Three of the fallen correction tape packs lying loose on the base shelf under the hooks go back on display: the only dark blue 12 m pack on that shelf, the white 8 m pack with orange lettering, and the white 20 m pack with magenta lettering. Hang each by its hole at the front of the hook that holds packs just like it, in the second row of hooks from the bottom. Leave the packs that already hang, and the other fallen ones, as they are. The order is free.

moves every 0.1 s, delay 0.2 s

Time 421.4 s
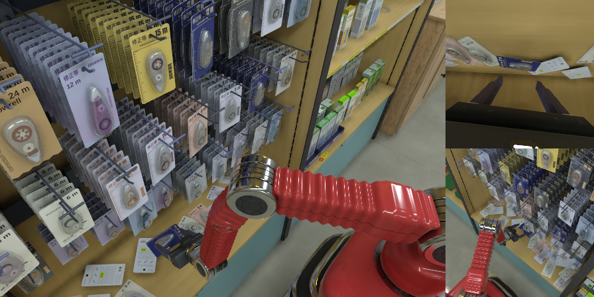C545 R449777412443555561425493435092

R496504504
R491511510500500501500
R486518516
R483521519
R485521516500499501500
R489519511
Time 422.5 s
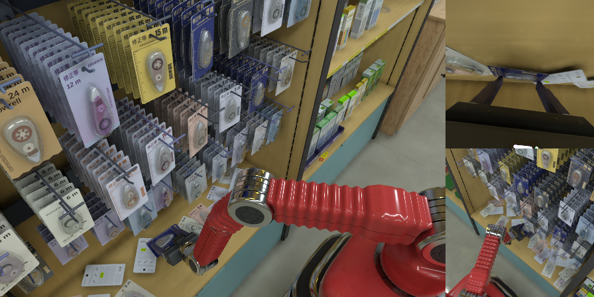C545 R441792422441554560425492434092

hold
R500498500500500500497
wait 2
R501499500
hold
R500499500501500500497
hold
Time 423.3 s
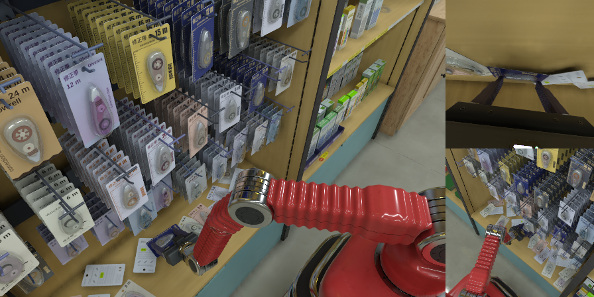C545 R441792422441554560425492434089

R500499499500500500497
hold
R501498500500500500497
hold
R500498500500500501497
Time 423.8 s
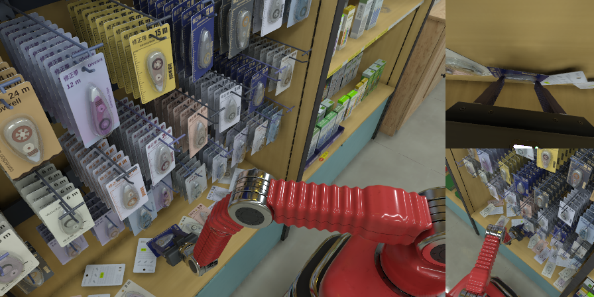C545 R441792422441554560425493434083

hold
R500499500500500500500
hold
R500499500500500500497
hold
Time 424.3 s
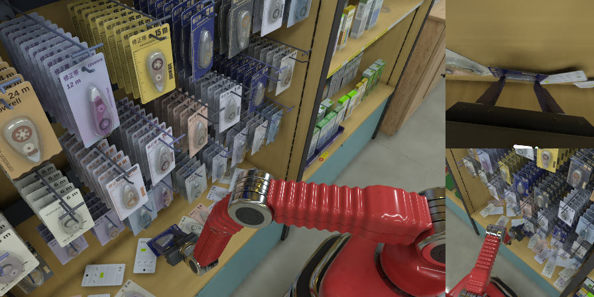C545 R441792422441553560425492434079

hold
R501491499
R502482498
R505471495
R508468493
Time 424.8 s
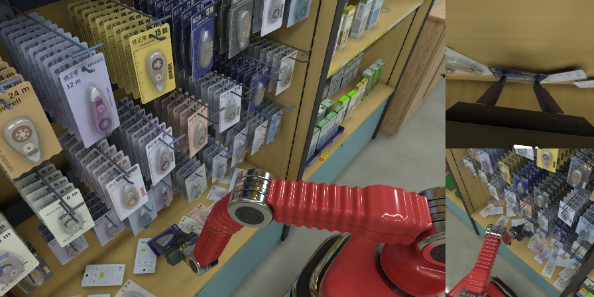C545 R441790422441553560425492434078

R508470492
R507479494
R504488497
R502495499
hold
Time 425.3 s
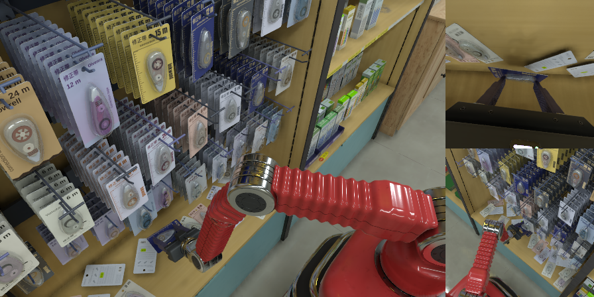C545 R444778419441554560425492434078

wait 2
R509496499501497499500
R520492498502493498500
R533486497505488498500
R541482496507484499500
R546479495508482499500
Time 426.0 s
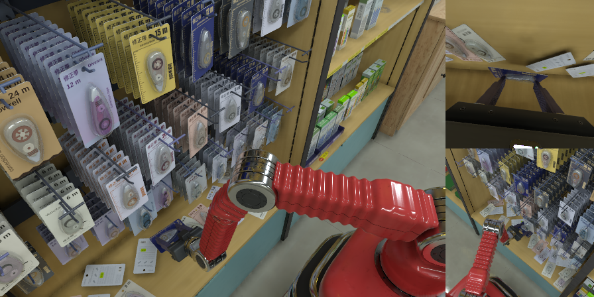C545 R448776418439554559428494431078

R547478494509481500500
R548478492509480500500
R551480491508480500500
R553482492507480499500
R556484492506480498500
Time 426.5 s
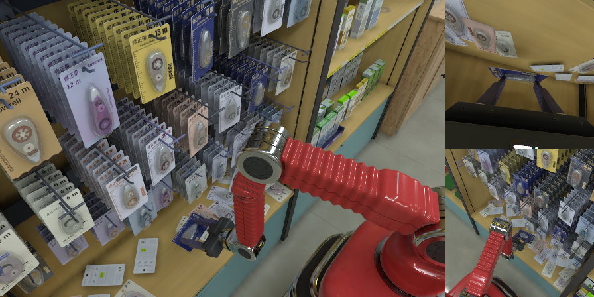C545 R470767415424548545452506412078

R557484492506480497500
R558484491506481497500
R557482491507480498500
R556479491508480500500
R552474492509480501500
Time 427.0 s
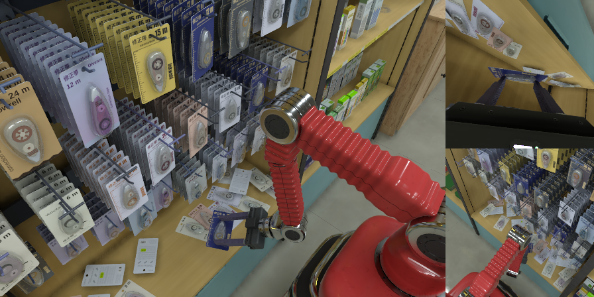C545 R494760410416548525481516403078

R547469494510481503500
R542463497511482505500
R538459501512484507500
R533455505514486508500
R530452509515487509500
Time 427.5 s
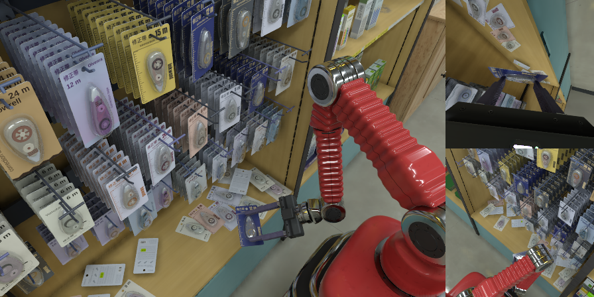C545 R522745405410544502514532406078

R526447513516488509500
R524445516515490509500
R520443519515491509500
R518443521515493509500
R515442522514494508500
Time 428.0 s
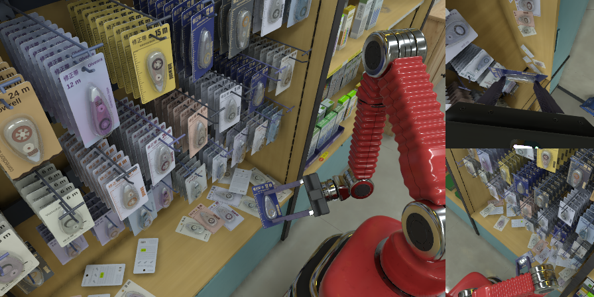C545 R536721409406532492526557422078

R513442521514494508500
R510442521513494507500
R508442521513495507500
R507441521512496506500
R506441521513496505500
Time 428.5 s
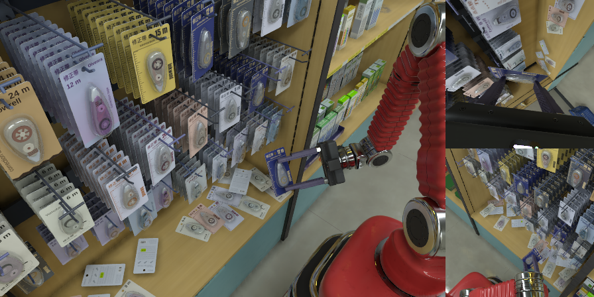C545 R544693419403523488525577442078

R505440520513496505500
R504440520512497505500
R504442520512497505500
R504446519512497505500
R503456516510497505500
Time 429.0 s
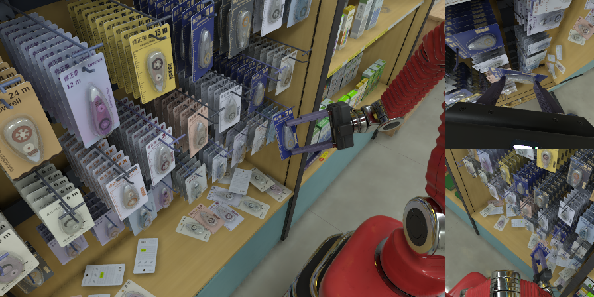C545 R547664429403518486522590462078

R502468512506498504500
R501483507503499503500
hold
hold
hold
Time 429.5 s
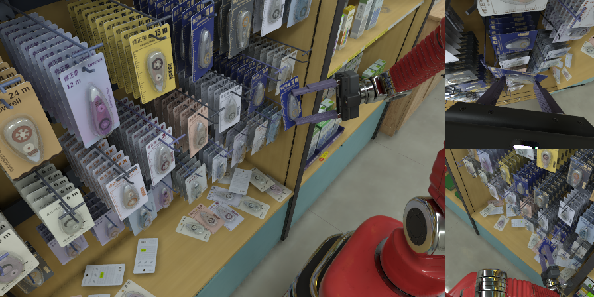C545 R549645436402515484519595476078

R493498503
R487498507
R485498509
R488499508500501500500
R490501507500502501500
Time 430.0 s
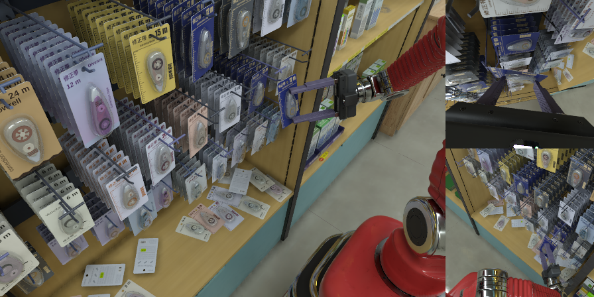C545 R546645438402514484518596476078

R492503506501503502500
R493504506501504503500
R492504505501505503500
R490503505501506504500
R489503506501506505500
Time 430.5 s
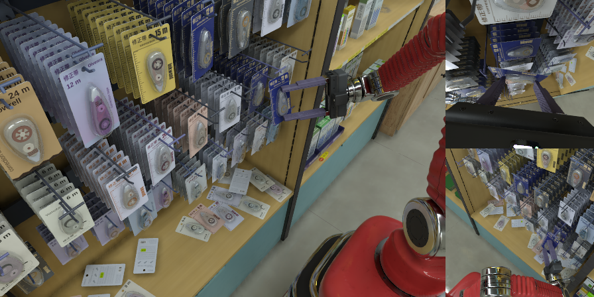C545 R541646441402512488515596477078

R487502507502508506500
R486501508502509506500
R487499507502508506500
R490499507501506505500
R495500503501504503500
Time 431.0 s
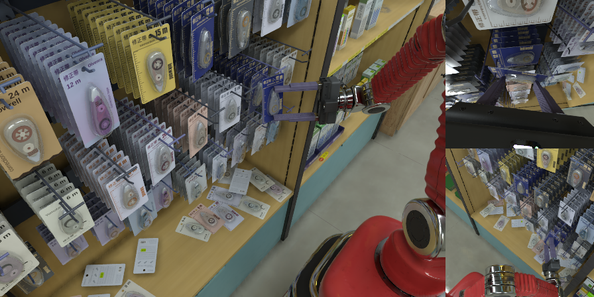C545 R535648445400504500504597478078

hold
hold
hold
R500498500500499500513
hold
hold
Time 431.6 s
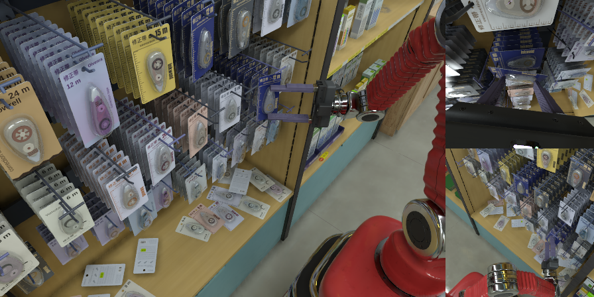C545 R533648446400499506498598480078

hold
hold
hold
R502499499
R508499495
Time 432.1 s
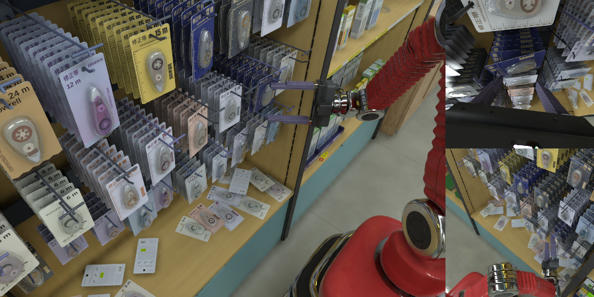C545 R533648446400499505498598479091

R516500490
R523505486498501499500
R527514485495501498500
R525529488489502497500
R520543494485504495500
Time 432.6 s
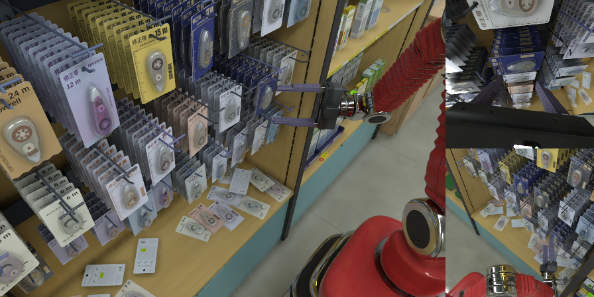C545 R538649443400500506498598479091

R513551497482505495500
R510552498481505494500
R507552498481506495500
R506551498482506494500
R504551498482507494500
